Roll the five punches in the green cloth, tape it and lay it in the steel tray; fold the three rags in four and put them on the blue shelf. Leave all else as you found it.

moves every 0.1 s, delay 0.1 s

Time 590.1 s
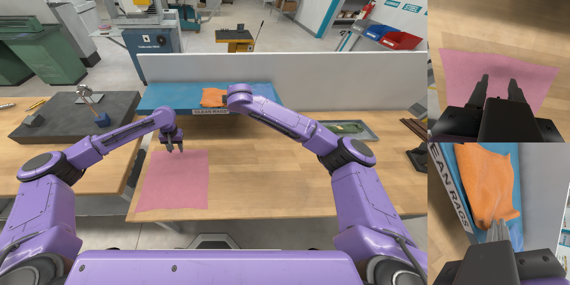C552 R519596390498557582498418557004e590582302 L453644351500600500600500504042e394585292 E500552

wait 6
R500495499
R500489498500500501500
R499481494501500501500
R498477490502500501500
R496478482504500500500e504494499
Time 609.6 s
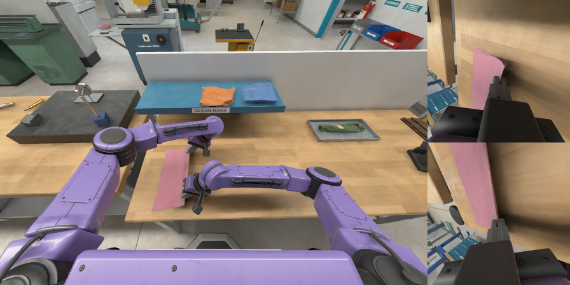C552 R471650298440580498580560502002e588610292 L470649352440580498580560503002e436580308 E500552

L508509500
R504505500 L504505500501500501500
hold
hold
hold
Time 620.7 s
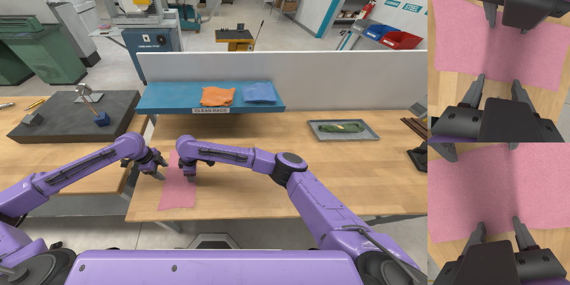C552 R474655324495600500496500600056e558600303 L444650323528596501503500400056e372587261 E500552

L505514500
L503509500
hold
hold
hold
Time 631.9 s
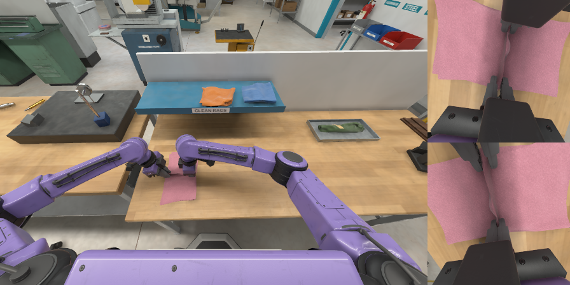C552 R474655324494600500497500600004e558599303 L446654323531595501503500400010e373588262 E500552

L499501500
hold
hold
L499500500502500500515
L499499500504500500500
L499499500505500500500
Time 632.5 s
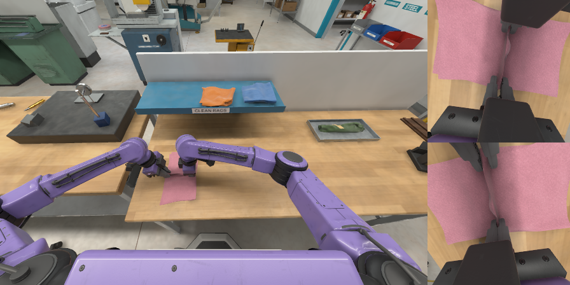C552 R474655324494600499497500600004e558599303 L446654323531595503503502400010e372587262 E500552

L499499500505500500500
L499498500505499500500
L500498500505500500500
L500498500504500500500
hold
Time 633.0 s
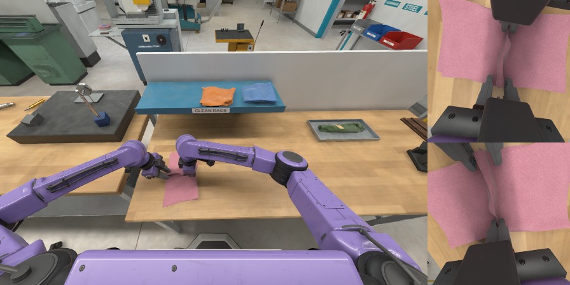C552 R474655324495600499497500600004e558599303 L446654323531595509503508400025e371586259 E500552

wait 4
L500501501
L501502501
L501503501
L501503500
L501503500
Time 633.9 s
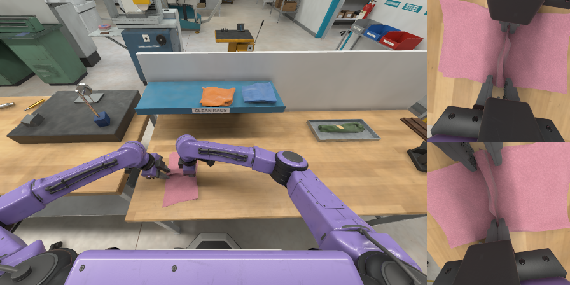C552 R474655324495600499497500600004e558599303 L446654323531595510503509400025e371586259 E500552

L501503500
L501503500
L501503500
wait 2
L501503500500500500493
hold
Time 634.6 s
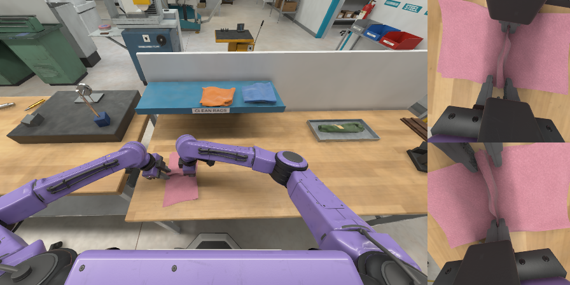C552 R474655324495600500497500600004e558599303 L446654323531595509503509400018e371586259 E500552

L500502501500499500493
hold
L500501501500500500495
hold
L500502500
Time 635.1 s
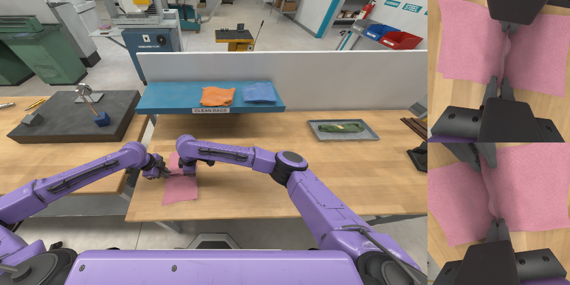C552 R474655324495600500497500600004e558599303 L446654323531595509504509400011e371586259 E500552

hold
L500502500500500500496
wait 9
L500500501498500501500
L500499501496500501500
hold
hold
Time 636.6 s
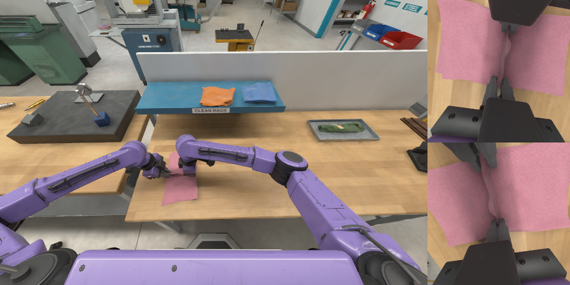C552 R474655324495600499497500600004e558599303 L446654323530595507503506400011e372587260 E500552

hold
hold
hold
L501499501499500500524
L501498501498500501500
L501497502497500501500
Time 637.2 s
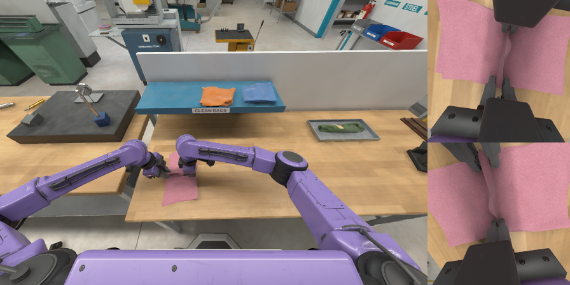C552 R474655324495600500497500600004e558599303 L446654323530595506503505400035e372587261 E500552

L501497502497500501500
L501498502497500502500
L501498503
L502499503498500503500
L502500503499500503500
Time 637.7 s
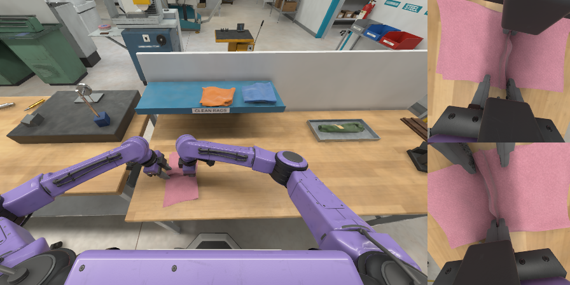C552 R474655324495600500497500600004e558599303 L447653324527596502503501400035e373588264 E500552

L503500503499500504500
L502500503
L502500503499500502500
hold
hold
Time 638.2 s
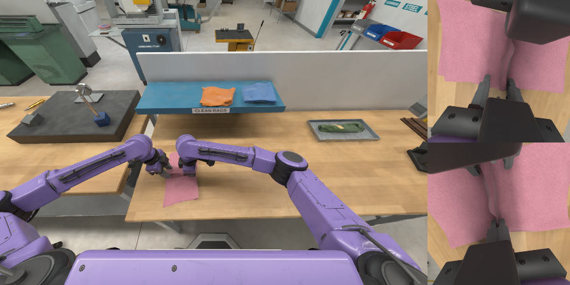C552 R474655324495600499497500600004e558599303 L447653325524597501503500400035e375588266 E500552

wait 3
L501502500
L501503500
L501504500
L501503500
L501503500
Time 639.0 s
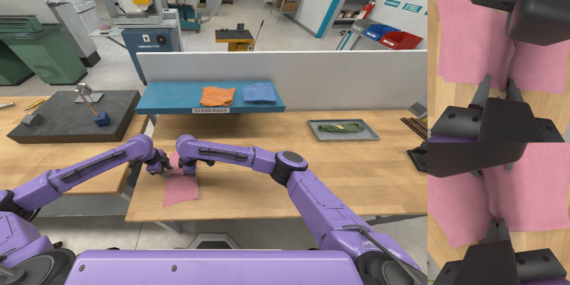C552 R474655324495600500497500600004e558599303 L448654325524597501503500400035e375589267 E500552

L501503500
L501504500
hold
L501504500
L501503500
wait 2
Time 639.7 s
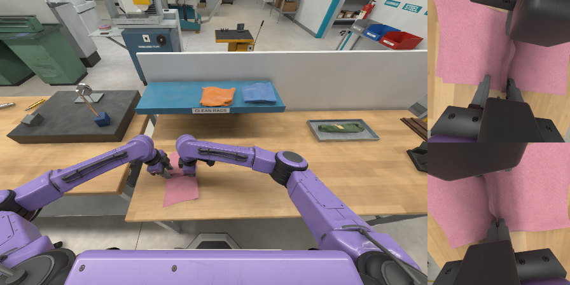C552 R474655324495600500497500600004e558599303 L448655325524597501503500400035e375589267 E500552

hold
L501502500500500500497
hold
L500502501500500500497
hold
L500502501500500500497
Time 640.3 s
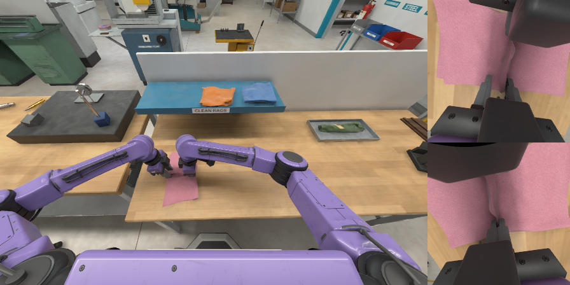C552 R474655324495600500497500600004e558599303 L448655325524597501503500400027e375589267 E500552

hold
L500503500500500500497
hold
L500502500500500500497
hold
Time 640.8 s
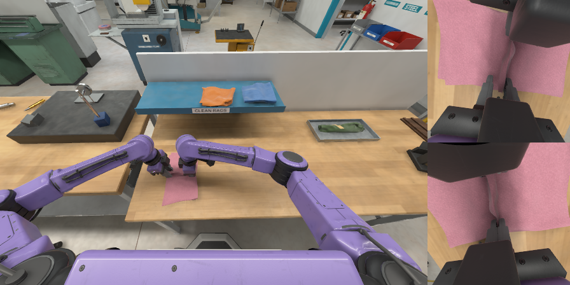C552 R474655324495600500497500600004e558599304 L448655325524597501503500400022e375589267 E500552

L500502500500500500497
hold
L500503501500500500497
hold
L500502501500500500497
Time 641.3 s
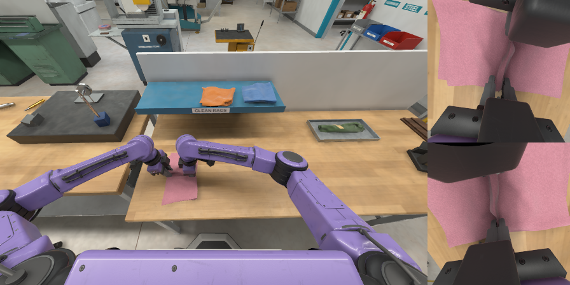C552 R474655324495600500497500600004e558599304 L448655325524597501504500400017e375589267 E500552

hold
L500503501500500500497
hold
L500502501500500500497
hold
L500502500500500500497
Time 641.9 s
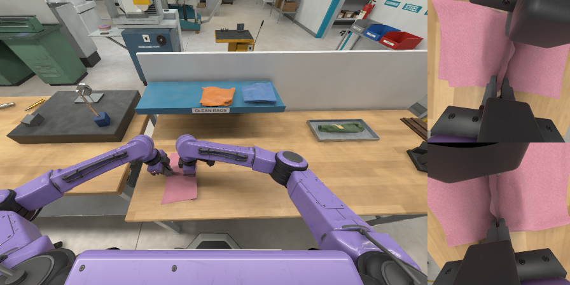C552 R474655324495600500497500600004e558599304 L448655325524597501504500400012e375589267 E500552

L500503499
L500503499500500500497
L500502498
L500503498
L500503497
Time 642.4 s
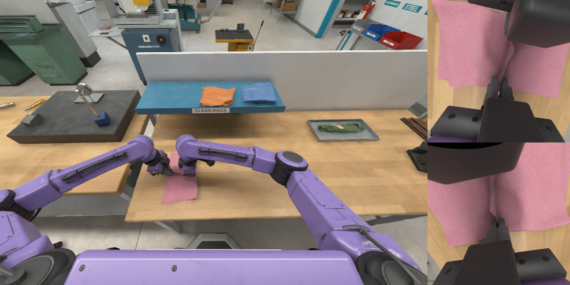C552 R474655324495600500497500600004e558599303 L448655325524597501504500400008e375589267 E500552

hold
L500502497
L500503497
L500503496
hold
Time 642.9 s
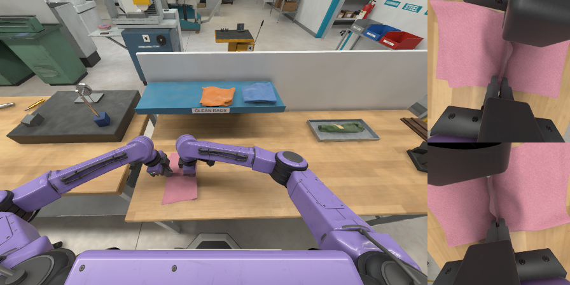C552 R474655324495600500497500600004e558599303 L448655324524597501504500400008e375588266 E500552

hold
hold
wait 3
L499503499499500500497
L499503499499500500497
L499503499500500500497
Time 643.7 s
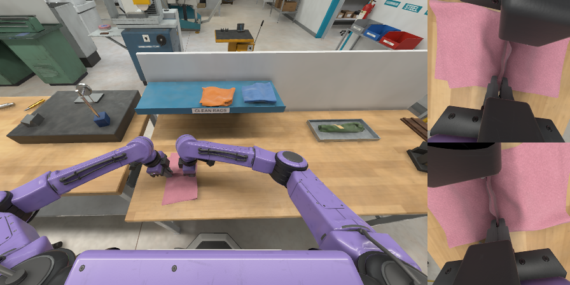C552 R474655324495600500497500600004e558599303 L448655323524597501504500400007e374588266 E500552

hold
L499502500500500501497
hold
L500503500
L500503500499500500497
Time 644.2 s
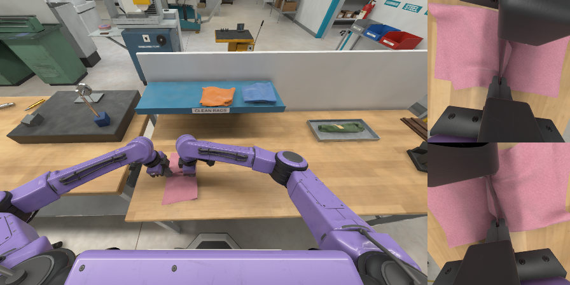C552 R474655324495600500497500600004e558599303 L448655323524597501504500400004e374588266 E500552

hold
L499502500
hold
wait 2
R501498500 L499498500
R501494501 L499494500
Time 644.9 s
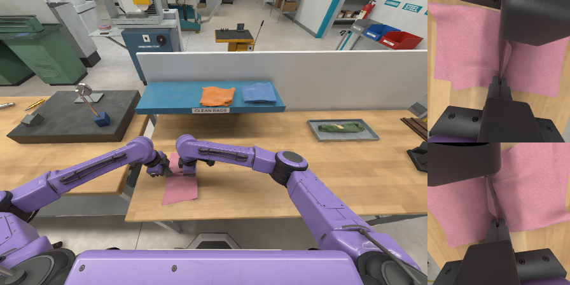C552 R474655324495600500497500600004e558599303 L448654323524597501504500400004e374588266 E500552

R500488501 L500488501
R500482501 L500482501
R500479501 L500478501
R500478501e501490503 L500478501
R500481502 L500481501
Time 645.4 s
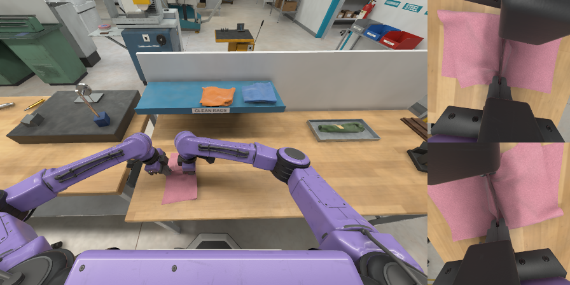C552 R474649324495600500497500600004e559595305 L448648323524597501504500400004e374586266 E500552

R500485501 L500485501500501500500
R500491501 L500490501
hold
hold
hold
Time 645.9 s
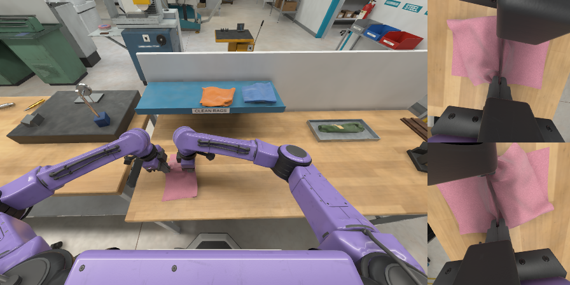C552 R474645325495600499497500600004e559594305 L448644324524597500503500400004e374585266 E500552

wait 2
R500500500501500500500
R500499500
R501495503 L500495503501500500500
R501489506502500500500 L501489506502500500500
R501481511503500500500e500491503 L501480512503500500500
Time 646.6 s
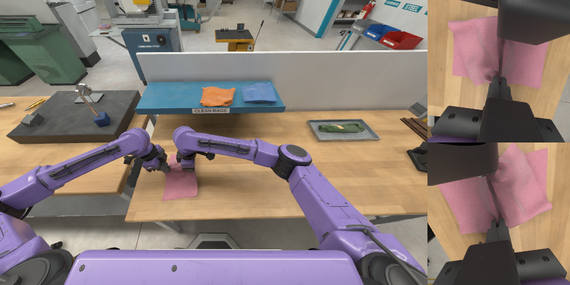C552 R474643326495600501497499600004e559593305 L448643325524597502503501400004e374584266 E500552

R502474515504500500500e500487504 L501474516504500501500
R502470518505500500500e500485504 L501470519505499501500
R502468521505500500500e499482504 L502468520505499500500
R502468523506500500500e498481504 L502469522506500500500
R503469525506500500500e499484503 L502469525506500500500
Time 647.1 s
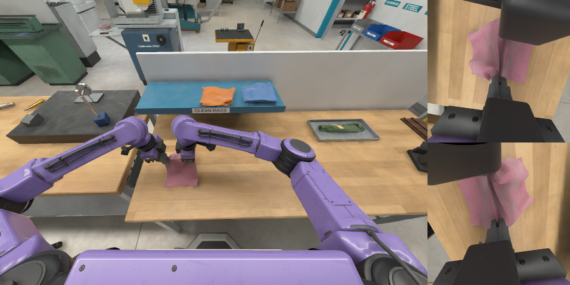C552 R475633332495600507497493600004e558587307 L449632331524597507504507400004e375582269 E500552

R503471527507500500500 L503472527507500500500
R504474529507500500500 L503473529507500500500e509499515
R505476531507500500500 L504475531507500500500
R505478533508500500500 L504478533508500501500
R505480535508500500500e496492501 L505481535508500501500
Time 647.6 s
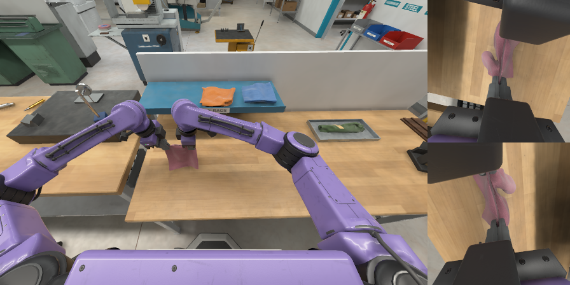C552 R476622344494599516497484599004e558581308 L450622343524596516503515401004e378581275 E500552

R505484536508500500500 L505483536508500500500
R505488537508500500500 L505488537508500500500
R505493538508500501500 L504493538508500500500
R504496533507500501500e495500500 L504497533507500500500
R504499527e496503499 L503499526e511505512
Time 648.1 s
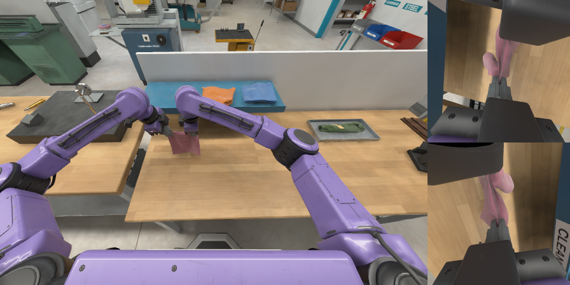C552 R478618358494597525497475597004e556579308 L452617357523594525503525403004e383581282 E500552

R503500517503500500500 L502500517504499500500
hold
hold
R500500500501500500500
hold
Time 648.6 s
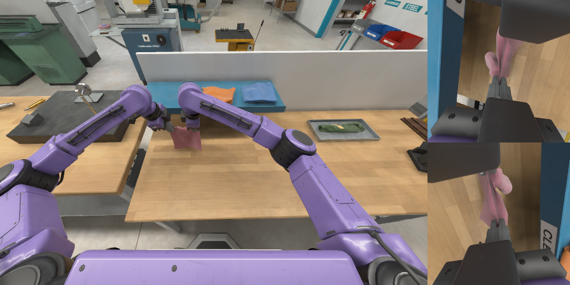C552 R478618362494596528497472596004e555580308 L452617361523593528504528404004e385582284 E500552

hold
hold
hold
hold
hold
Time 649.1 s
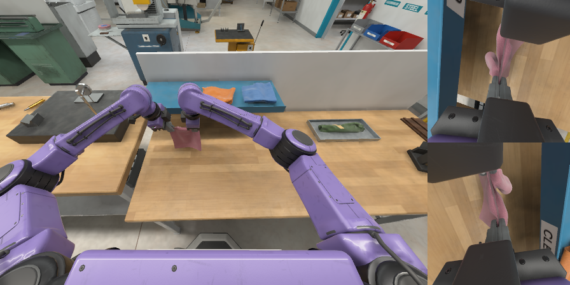C552 R478618362494596528497472596004e555580308 L452617361523593528504528404004e385582284 E500552

hold
hold
hold
hold
hold
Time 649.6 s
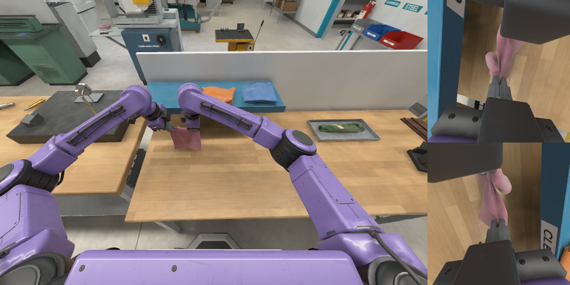C552 R478618362494596528497472596004e555580308 L452617361523593528504528404004e385582284 E500552

hold
hold
hold
hold
hold
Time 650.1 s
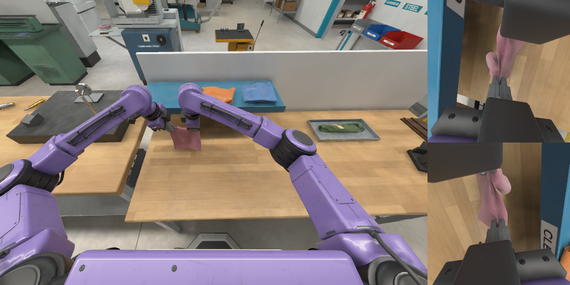C552 R478618362494596528497472596004e555580308 L452617361523593528504528404004e385582284 E500552

hold
hold
hold
hold
hold
